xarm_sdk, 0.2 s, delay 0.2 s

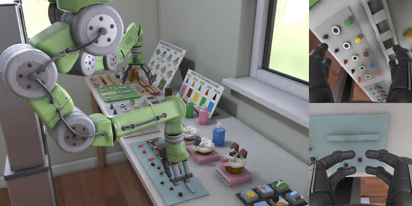R 320 -149 38, 7 0 -100, -1 -100 0, 17, tips 18 -16 130, 18 17 130, -18 17 130, -18 -17 130. L 415 539 167, 0 0 -100, 86 -50 0, 126, tips 18 74 147, 18 -74 147, -18 -74 147, -18 74 147. Base. Camera -33 -890 639, 33 87 -37, 93 -36 -2
right.set_servo_cartesian([319.8, -148.8, 37.8, 179.8, -3.9, -0.3])
right.set_gripper_position(115)
right.move_thumb(18.3, -16.4, 130.4)
right.move_index(18.4, 16.8, 130.2)
right.move_middle(-18.4, 16.7, 130.1)
right.move_ring(-18.4, -16.6, 130.2)
left.set_servo_cartesian([415.1, 539.3, 167.0, 179.9, 0.0, 59.7])
left.set_gripper_position(850)
left.move_thumb(18.4, 74.0, 146.6)
left.move_index(18.4, -74.1, 146.5)
left.move_middle(-18.4, -74.1, 146.5)
left.move_ring(-18.4, 74.1, 146.5)
base.move(0.0, 0.0, 0.0)

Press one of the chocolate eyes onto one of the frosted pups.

right.set_servo_cartesian([320.0, -148.9, 29.4, 179.9, -4.0, -0.4])
right.set_gripper_position(118)
right.move_thumb(18.3, -16.2, 130.4)
right.move_index(18.4, 16.9, 130.2)
right.move_middle(-18.4, 16.9, 130.1)
right.move_ring(-18.4, -16.8, 130.2)
left.set_servo_cartesian([414.8, 539.1, 167.1, 179.9, 0.0, 59.7])
base.move(-0.2, -0.2, 0.0)
